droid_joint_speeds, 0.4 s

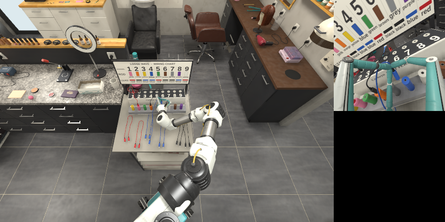R joints 65 68 -112 103 -15 -73 -80, 633 -522 1051, 76 -56 -31, -50 -21 -84, 0, tips 0 0 167, 9 6 167, -7 5 166. Torso joints 534. Base. Head -42 57. Camera 27 -57 2045, 40 -35 -85, -66 -75 0

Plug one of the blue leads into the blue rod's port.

[-0.01, 0.00, 0.00, -0.01, -0.01, 0.01, 0.00, 1.00, 0.000, 0.000, 0.000, 0.000, 0.000, 0.000, 0.000, 0.000, 0.000, 0.000, 0.000, 0.000, 0.000, 0.00, 0.00]
